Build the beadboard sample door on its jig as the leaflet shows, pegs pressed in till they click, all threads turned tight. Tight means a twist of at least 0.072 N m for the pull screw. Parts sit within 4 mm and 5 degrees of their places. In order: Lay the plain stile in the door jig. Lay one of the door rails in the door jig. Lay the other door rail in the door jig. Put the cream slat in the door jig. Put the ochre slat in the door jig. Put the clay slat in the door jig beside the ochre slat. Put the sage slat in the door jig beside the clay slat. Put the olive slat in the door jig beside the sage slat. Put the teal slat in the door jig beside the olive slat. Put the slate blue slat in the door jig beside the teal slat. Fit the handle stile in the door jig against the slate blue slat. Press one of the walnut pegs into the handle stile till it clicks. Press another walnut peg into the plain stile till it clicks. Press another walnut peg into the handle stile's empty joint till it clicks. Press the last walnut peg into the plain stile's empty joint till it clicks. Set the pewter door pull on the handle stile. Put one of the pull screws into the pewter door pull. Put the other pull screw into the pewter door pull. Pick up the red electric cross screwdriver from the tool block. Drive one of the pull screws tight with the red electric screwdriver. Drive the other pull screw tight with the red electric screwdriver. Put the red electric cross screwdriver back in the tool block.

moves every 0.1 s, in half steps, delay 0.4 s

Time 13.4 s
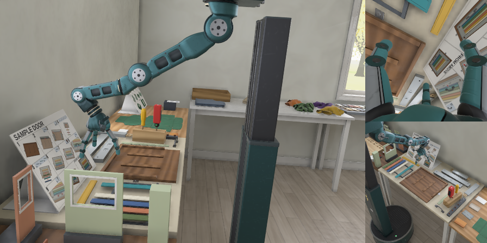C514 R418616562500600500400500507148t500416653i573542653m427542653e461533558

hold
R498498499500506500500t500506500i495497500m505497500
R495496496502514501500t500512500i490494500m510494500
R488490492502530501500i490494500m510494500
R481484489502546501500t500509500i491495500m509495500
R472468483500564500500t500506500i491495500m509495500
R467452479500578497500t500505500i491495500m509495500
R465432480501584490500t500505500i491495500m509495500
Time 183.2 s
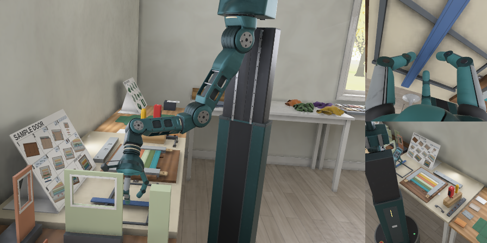C514 R462637505500600500505500600050t500466652i529517652m471517652e520569553

R500508500
hold
hold
Rt500502500i498499500m502499500
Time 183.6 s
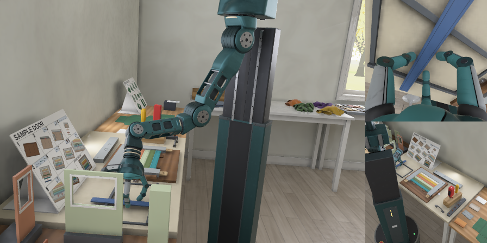C514 R462640505500600500505500600050t500466652i529517652m471517652e519568553

Rt500504500i496498500m504498500
Rt500504500
Rt500504500i496498500m504498500
Rt500504500i496498500m504498500
Rt500499500i496498500m504498500
Rt500499500i500500499m504498500
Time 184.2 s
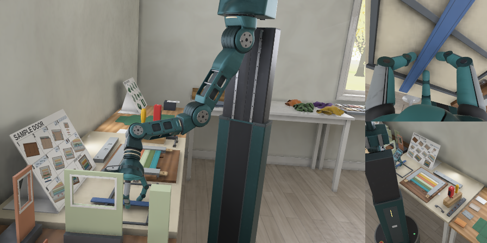C514 R462641505500600500505500600047t500468652i528516652m472516652e519568553

Ri501500500m504497500
Rt500503499i498499499m501499499
Rt500505499i495497499m503498499
hold
Rm502498499
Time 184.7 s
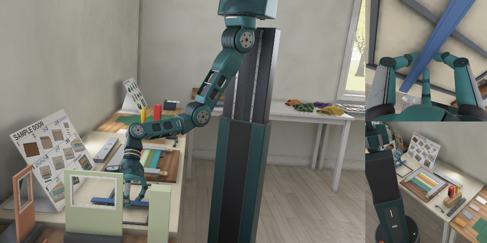C514 R462641505500600500505500600040t500469653i523514653m477513653e519568553

Ri498498499
Rm502498499
Rm502498499
hold
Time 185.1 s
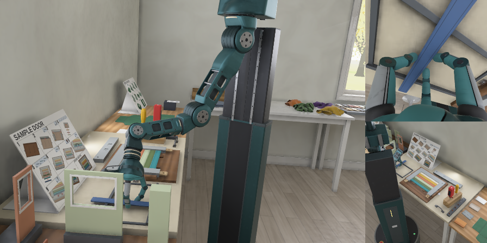C514 R462641505500600500505500600037t500470653i522513652m478513652e519568553

R500496500m501498499
R500490500i499498500m501498499
R502482507500502500500i499498499m501498499
R505476515500506500500i499498499m501497499
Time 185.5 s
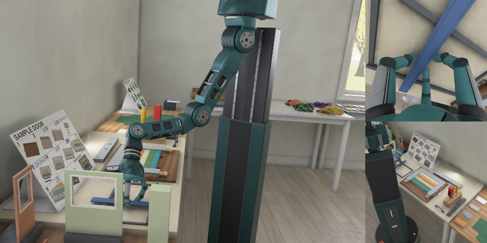C514 R462641505500600500505500600037t500470653i522513652m479512652e519568553

R510472538500516500500i498498499m501497499
R517474563500526500500i499498500m501497500
R526480592500538500500i499498500m500497500
R533488614500548500500i499498500m500497500
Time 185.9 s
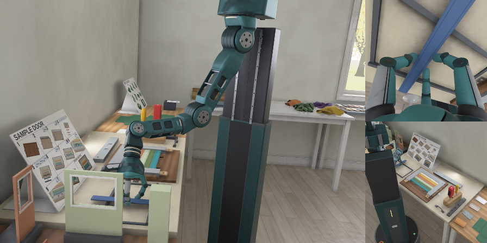C514 R462638505500600500506500600037t500470653i522513652m478512652e520569554

R537492628500554500500i499497499m501497499
R536494629500556500500i499497499m501497499
R536494629501556498500i499497499m501497499
R536496629501554498500i499497499m500497499
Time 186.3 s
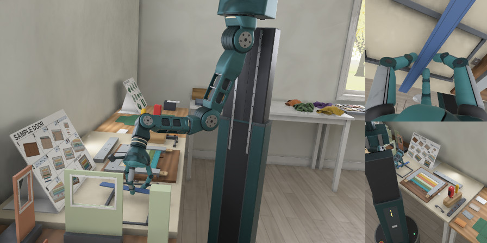C514 R466634520500600500527500596037t500470653i522513652m478513652e530574561

R537498631503556500500i499497499m500497499
R539500632503556500500i499497500m500497500
R539500632503556500500i500497500m500497500
R539502632500556500500i500497500m501497500
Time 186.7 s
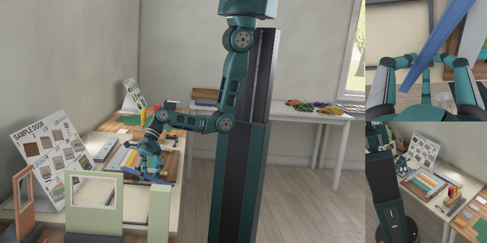C514 R474632547500600499563501578037t500470653i522513652m479512652e548579572

R537508631500556500500i499497499m501497499
R537512628503556500500i499497499m501497499
R535514615504552498500i499497499m501497499
R531514601503544500500i499497499m500497499
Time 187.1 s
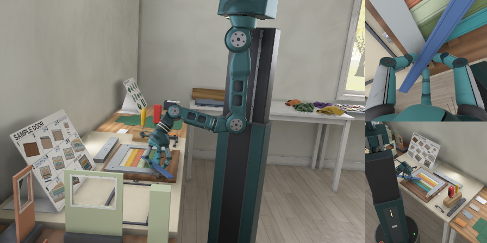C514 R483632574500600499588501547037t500470653i522513652m478513652e562579572

R522512575503532500500i500497499m500497499
R513510549503522500500i500497499m500497499
R505506525i500497500m500497500
Ri499497500m500497500
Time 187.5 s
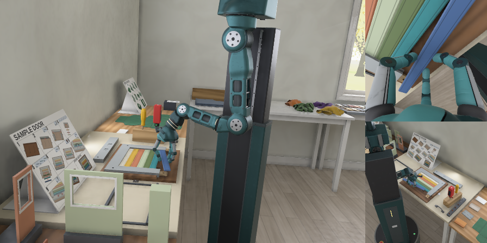C514 R491634598499600499599501511037t500470653i522513652m479512652e565578567

Ri499497500m501497500
Ri499497499m501497499
Ri499497499m501497499
R500504497502500501500i499497499m501497499
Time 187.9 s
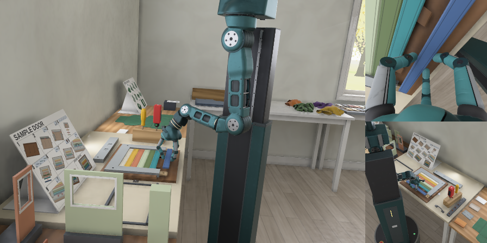C514 R493635607499600499600501497037t500470653i522513652m478513652e564578566

R500508497504502501500i500497499m500498499
R500512497i500497499m500498499
R497514497502500501500i500497500m500498500
R496514499i499497500m501497500
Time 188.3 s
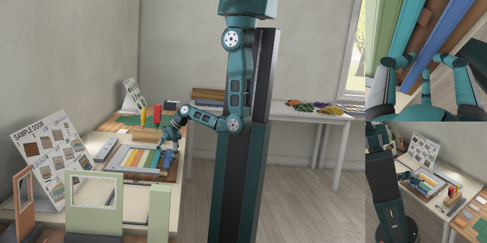C514 R493635607499600500600501498037t500470653i522513652m478512652e564578566

R494510500i499497500m501497500
R492506501i499497499m501497499
R492502501i499497499m501498499
R492502501i499497499m501498499
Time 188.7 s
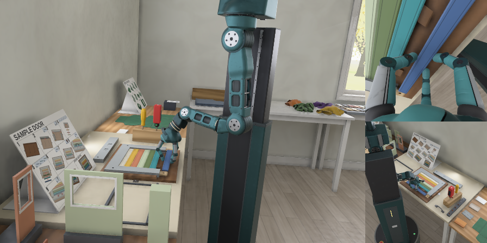C514 R493638606498600502600502497037t500470653i522513652m478513652e565578566

R492502501i500497499m500498499
R492500501i500497499m500498499
R492500501t500503499i500498500m500498500
Rt500501500i500499500m500499500
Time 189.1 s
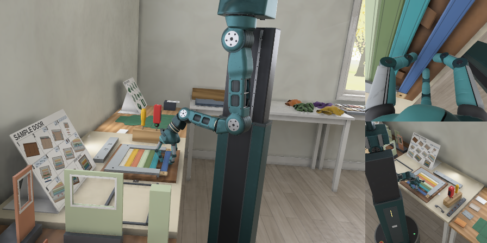C514 R491639607498600502600502497037t500470653i522513652m478512652e564578567

R496500499t500499500
Rt500498500i501501500m499501500
Rt500498500i502501500m498501500
R500500500
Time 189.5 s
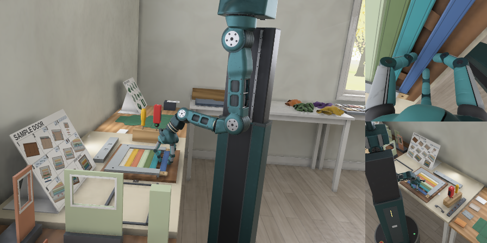C514 R490640607498600502600502497037t500470653i522513652m478513651e563578568

hold
R500500500500500503500
R500498500500500506500t500498500
R500498500499500513500
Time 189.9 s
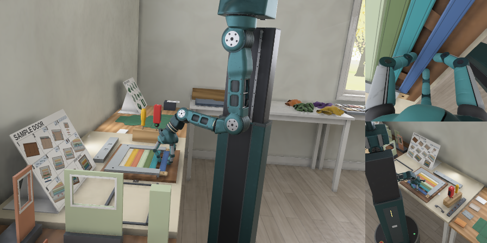C514 R490639607498600502600502497040t500469653i523513652m477513652e563578568

R502498501498500520500t500498500
R504498501499500523500
R503498500500500524500
R503500500501500523500t500501500
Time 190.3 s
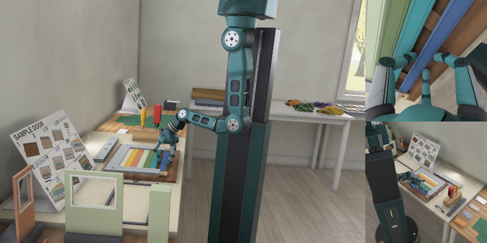C514 R489639607495600502600505497041t500469653i524514652m476514652e563578567

R501500498498500520500t500502500
R494498500499500513500
R489498501499500507500
R484498500
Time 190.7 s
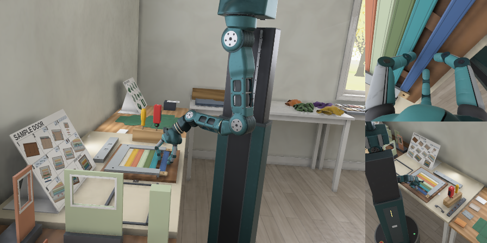C514 R490639607479598501598521497042t500467653i524514652m476514652e567577563

R482498500
R484500500
R490500499
hold
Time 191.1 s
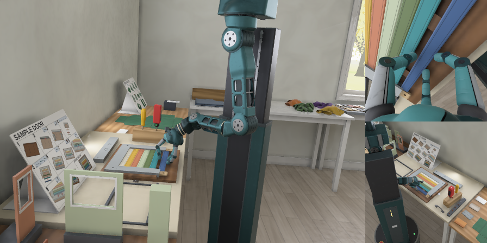C514 R489638607471596501596529497042t500469653i524514652m476514652e569577560

hold
hold
R499494502500500497500
R500488503500500494500i501501500m499501500
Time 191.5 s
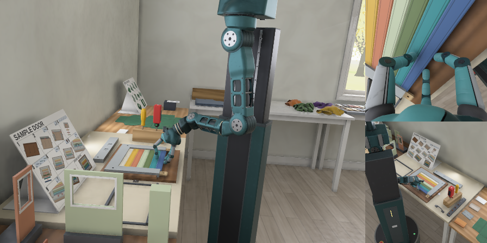C514 R486638607471596501596529497041t500469653i524514652m476514652e568577562

R492474506501500490500i502501500m498501501
R481462510500500484500t500501500
R462448520500500482500
R442438529499500480500t500498500i503502500m497502500
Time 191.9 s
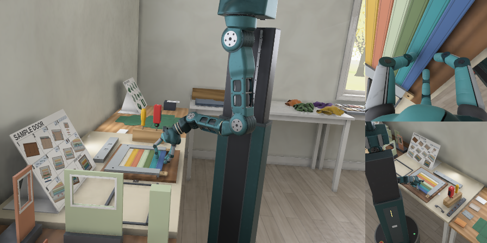C514 R486637607472596501596528497041t500469653i524514652m476514652e567577562

R423432539499500480500t500491500i508504500m492505500
R411428544500500482500t500486500i512507500m488507500
R407428546499498486500t500486500i513507500m487507500
R407426546499498489500
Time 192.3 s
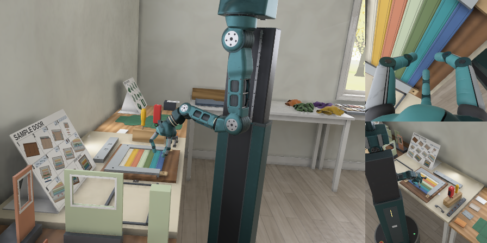C514 R481629610482598501598518497044t500470652i526515652m474515652e563578567

R408426544501500493500
R407426546501500496500
R407428546500498497500
R407426546500498497500
